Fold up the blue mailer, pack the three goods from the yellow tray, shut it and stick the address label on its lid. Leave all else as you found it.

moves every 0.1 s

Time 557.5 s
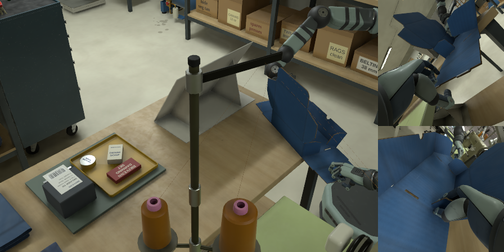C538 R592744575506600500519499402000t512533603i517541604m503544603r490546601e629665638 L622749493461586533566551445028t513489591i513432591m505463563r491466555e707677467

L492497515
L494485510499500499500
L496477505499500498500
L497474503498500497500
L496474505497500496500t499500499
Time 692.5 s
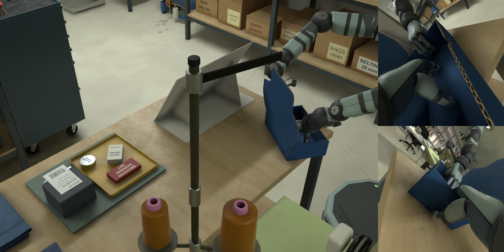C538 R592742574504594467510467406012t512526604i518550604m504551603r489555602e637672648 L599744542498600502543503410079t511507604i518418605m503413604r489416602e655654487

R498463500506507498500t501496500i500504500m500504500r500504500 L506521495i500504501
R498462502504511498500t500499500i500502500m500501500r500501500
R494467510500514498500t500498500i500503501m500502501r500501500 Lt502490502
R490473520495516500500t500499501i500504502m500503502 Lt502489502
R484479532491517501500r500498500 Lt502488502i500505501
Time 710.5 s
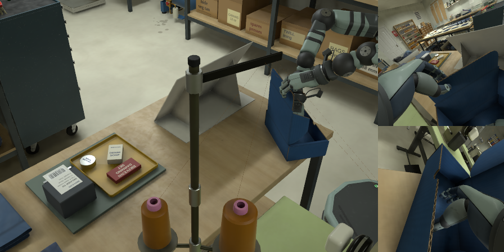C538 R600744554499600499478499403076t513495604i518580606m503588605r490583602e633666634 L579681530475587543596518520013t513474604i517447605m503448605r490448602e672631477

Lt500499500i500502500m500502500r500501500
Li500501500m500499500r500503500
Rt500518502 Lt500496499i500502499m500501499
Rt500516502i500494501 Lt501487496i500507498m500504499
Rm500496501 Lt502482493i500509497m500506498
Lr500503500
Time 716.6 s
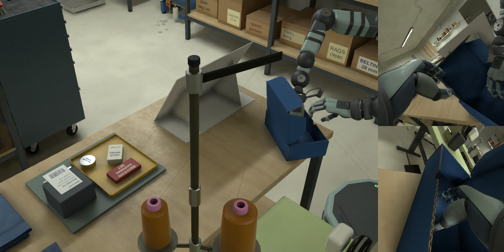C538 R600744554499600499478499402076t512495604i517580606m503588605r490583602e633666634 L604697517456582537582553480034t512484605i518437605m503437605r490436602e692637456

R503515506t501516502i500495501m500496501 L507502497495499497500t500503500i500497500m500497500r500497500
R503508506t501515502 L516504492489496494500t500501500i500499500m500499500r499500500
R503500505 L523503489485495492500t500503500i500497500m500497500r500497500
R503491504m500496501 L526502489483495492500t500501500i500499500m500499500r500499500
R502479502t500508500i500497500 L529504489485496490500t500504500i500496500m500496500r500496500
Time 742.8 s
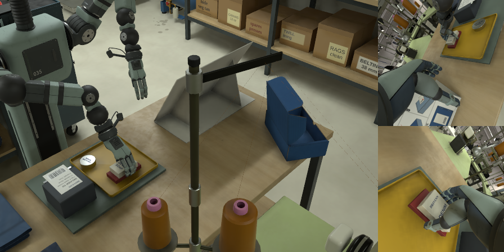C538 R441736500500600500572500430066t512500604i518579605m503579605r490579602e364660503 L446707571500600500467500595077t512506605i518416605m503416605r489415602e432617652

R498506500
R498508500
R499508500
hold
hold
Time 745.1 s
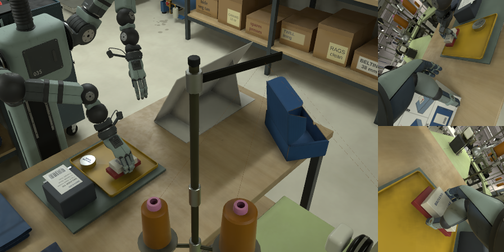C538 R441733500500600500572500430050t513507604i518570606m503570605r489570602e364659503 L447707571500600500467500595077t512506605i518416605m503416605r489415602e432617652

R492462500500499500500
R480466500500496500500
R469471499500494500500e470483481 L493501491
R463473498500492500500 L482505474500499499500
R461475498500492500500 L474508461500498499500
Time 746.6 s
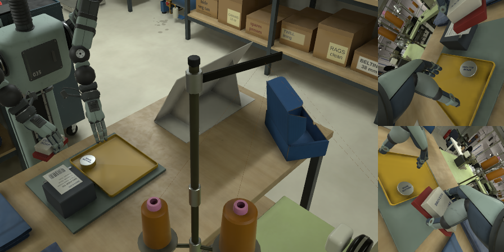C538 R384708494501600500593500462050t512507604i518569606m503570605r489570602e300650486 L413719520500600500462500592077t512506605i518416605m503416605r489415602e415618592

R456495495500491501500 L474509459500498500500e481521464
R466496496500493500500 L479507469e489520473
R483497499 L489503485
L499501498499500500500
R502498503 L503499503
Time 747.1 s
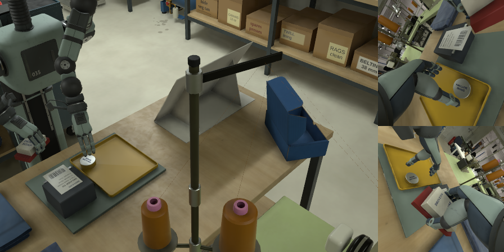C538 R372707493500600500595500469050t512507604i518569606m503570605r489570602e284657490 L406722509500600500460500592077t512506605i518416605m503416605r489415602e409625582

hold
hold
L497514501t500499500i500501500m500501500r500501500e508513493
L497527502e513524487
L498531502t500497501i500503501e514527486
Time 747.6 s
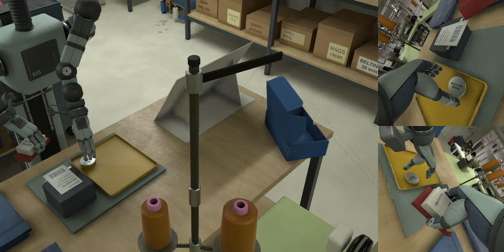C538 R372707493500600501595500469050t512507604i518569606m503570605r489570602e284657490 L405729509500600500460500592075t512505605i518417605m503416605r489416602e412629579

L499525502t500500499i499500500e512524489
L499520502e508519492
L499516502t500501499e504515493
R499498502499500500500 L500515502t500501500e502513493
L500514502i501500500e505514494
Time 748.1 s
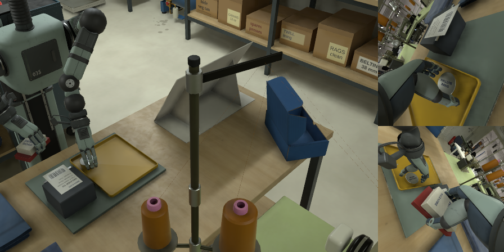C538 R372707493500600500595500469050t512507604i518569606m503570605r489570602e284657490 L405739510500600500460500592075t512505604i517417605m503417605r489416602e416638575

L500509501e505511497
Le503506499
R500499501
Lt500498500i500502500m500502500r500501500
Lt500495500i500505500m500505500r500505500
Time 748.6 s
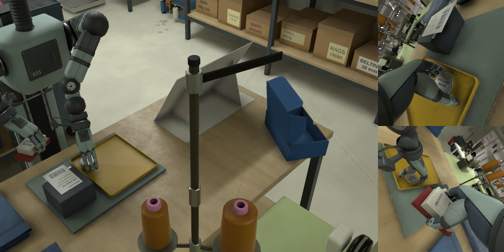C538 R372707493500600500595500469050t512507604i518569606m503570605r489570602e284657490 L405740509500600500460500592072t513503605i518418605m503418605r489417602e417641575

Lt500492500i500508500m500508500r500508500
Lt500490500i500509500m500510500r500510500
Lt500489500i500510500m500511500r500510500
Lt500499500i500501500m500501500r500506500
Lt500496500i500502500m500501500r500505500
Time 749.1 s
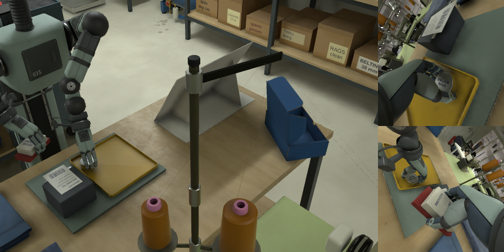C538 R372707493500600500595500469050t512507604i518569606m503570605r489570602e284657490 L405740509500600500460500592053t513494605i518428605m503428605r489430602e417641574

Lt500491500i500504500
Lt500489500i500506500m500503500
hold
Lt501490499i499508499m500505499r500502500
hold
Lt501490499
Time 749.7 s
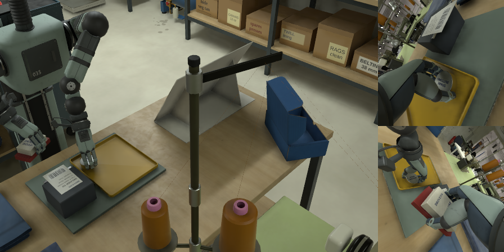C538 R372707493500600500595500469050t512507604i518569606m503570605r489570602e284657490 L405740509500600500460500592050t513492605i518430605m503429605r490433602e417641575

Lt501489499i500506500
hold
L500499502
L501499502
hold
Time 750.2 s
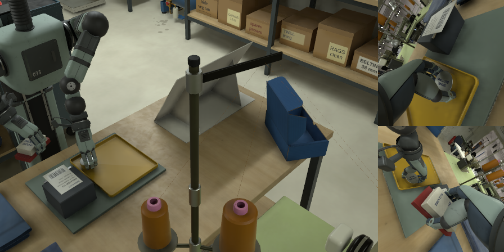C538 R372707493500600500595500469050t512507604i518569606m503570605r489570602e284657490 L405740510500600500460500592050t513492605i518429605m503429605r489434602e417641575

hold
hold
L500486501
L501473502
L504464508
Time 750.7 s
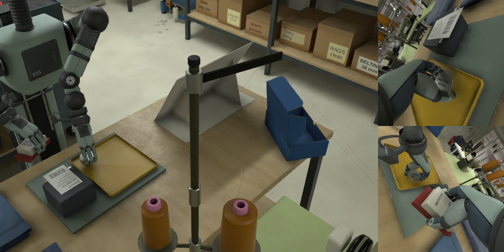C538 R372707492500600500595500469050t512507604i518569606m503570605r489570602e284657490 L406733510500600500460500592050t513492605i518429605m503429605r489434602e417637577

L508465517500501500500t499489499i500507500m501504500
L517471530500502500500
L523479541
L527483546500502500500
L528483547500503500500e528485548
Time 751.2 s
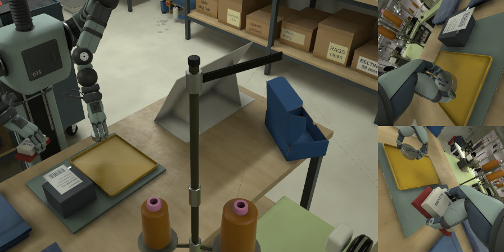C538 R372707493500600500595500469050t512507604i518569606m503570605r489570602e284657490 L416721527500600499463501593050t512492605i518430606m504429605r489434602e426624594

L528483547e528489552
L527483547501502500500
L527483547501502500500
L527483547500503501500
L527483547
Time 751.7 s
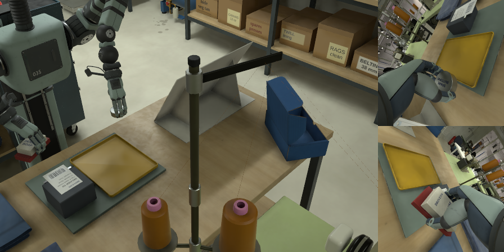C538 R372707492500600500595500469050t512507604i518569606m503570605r489570602e284657490 L431712551500600499467500595050t512492605i518430606m504429605r489434602e438620624

L527483548501502500500t502489499
L527483547501502500500e505515569
L525484543500503500500
L515490528
L505496511
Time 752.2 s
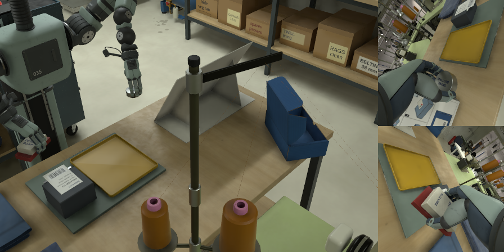C538 R373707493500600500595500469050t512507604i518569606m503570605r489570602e284657490 L443705570500600499471501596050t513492605i518430606m504429605r489434602e440627657

hold
hold
hold
hold
B500503500
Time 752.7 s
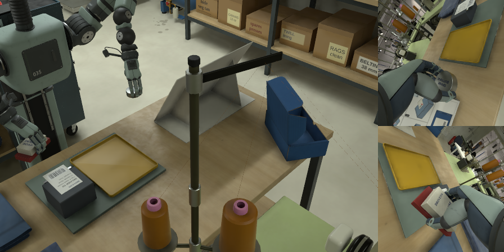C538 R372707493500600500595500469050t512507604i518569606m503570605r489570602e284657490 L443705569500600500471500596050t513492605i518430606m504429605r489434602e440627657

B499509499
B498516498
B496522497
B496528496
B495535495
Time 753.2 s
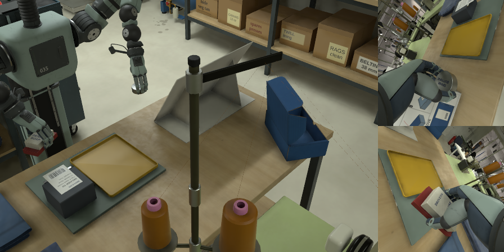C538 R377707501500600500595500468050t512507604i518569606m503570605r489570602e288657497 L448705577500600500471500596050t513492605i518430606m504429605r489434602e446627663

B494541494
B493545494
B493550493
B493555492
B492560492
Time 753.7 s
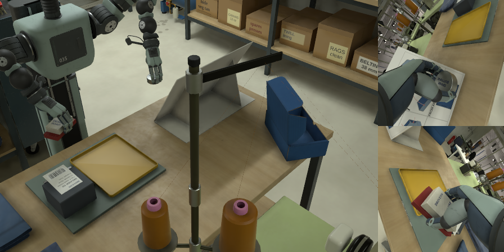C538 R389707521500600500594500466050t512507604i518569606m503570605r489570602e299657519 L462705595500600500474500597050t513492605i518430606m504429605r489434602e461627680

B491564492
B490567491
B490570490
B490572490
Rt501512500i500493499m500497500 B490574490
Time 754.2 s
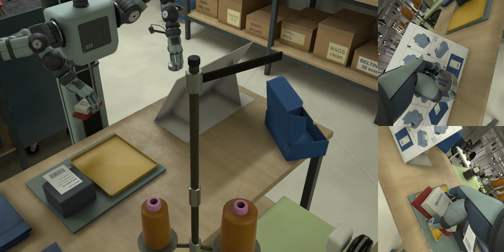C538 R407707549500600500593500463050t512507604i518569606m503570605r489570602e317657549 L483705621500600500477500597050t513492605i518430606m504429605r489434602e484627705

B490575490
B490576489
B490576489
B489576490
B489575490
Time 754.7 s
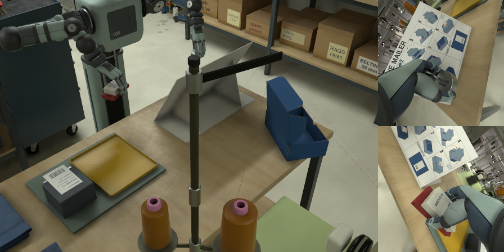C538 R429707579500600500591500459050t513507605i518569605m503570606r489570602e338657582 L507705648500600500481500598050t513492605i518430606m504429605r489434602e511627732

B490573490
B491571490
B491568491
B491565491
B491561491
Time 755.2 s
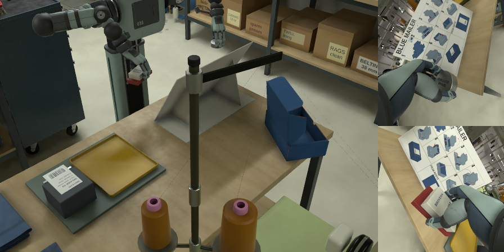C538 R447707603500600500590500456050t513507605i518569605m503570606r489570602e359657612 L527705669500600500484500599050t513492605i518430606m504429605r489434602e536627756

B492557492
Lt499489499 B492553493
B493548494
B494542494
B495536495
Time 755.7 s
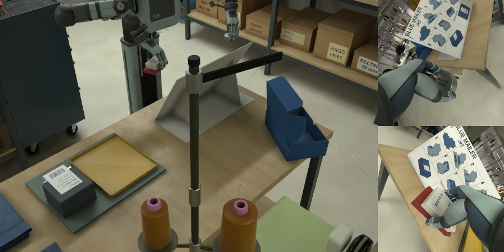C538 R464707624500600500589500454050t513507605i518569605m503570606r489570602e374657633 L546705688500600500487500599050t512492604i518430606m504429605r489434602e556627773

B496530496
B497525497
B497518497
Rt499513499 B498512498
Lt501489499m500504499
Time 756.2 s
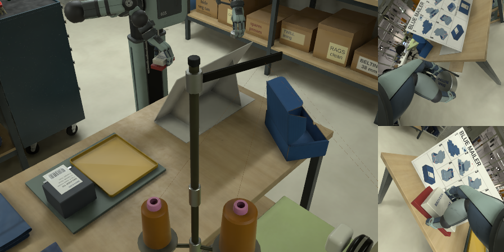C538 R470707631500600500588500453050t512507605i518569605m503570606r489570602e381657643 L552705694500600500488500599050t512492604i518430606m504429605r489434602e564627780

B500504497
B500507492
B500514485
B499521478
B499527471
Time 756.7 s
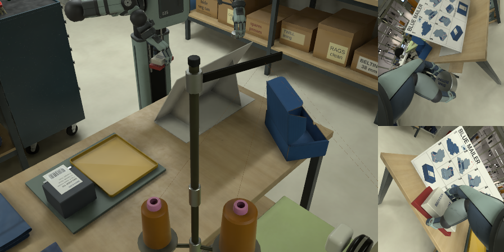C538 R468707634500600500586500449050t512507605i518569605m503570606r489570602e381657649 L554705693500600500493500600050t513492604i518430606m503429605r489434602e570627779

B500533465
B500539460
B500544454
B500549448
B501554443
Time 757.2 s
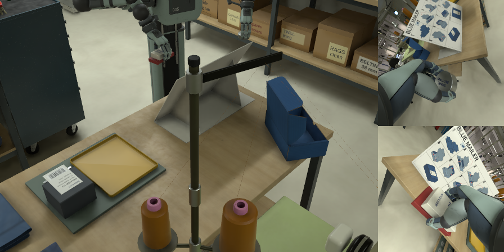C538 R467707646500600500576500435050t512507605i518569605m503570606r489570602e384657673 L562705690500600500509500600050t513492604i518430606m503429605r489434602e590627773

B501558438
B501562434
Lt502489500 B502565431
Rt501512499 B502569428
B502571425
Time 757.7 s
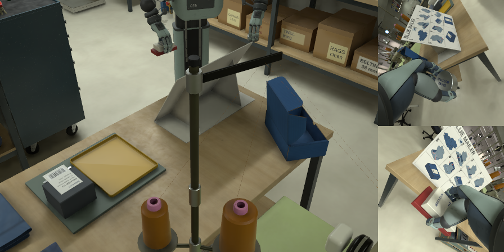C538 R470707663500600500558500419050t512507605i518569605m503570606r489570602e395657709 L572705683500600500533500594050t514492605i518430606m503429605r489434602e619627757

B502573422
B503575420
B503576419
B503576419
B503576420
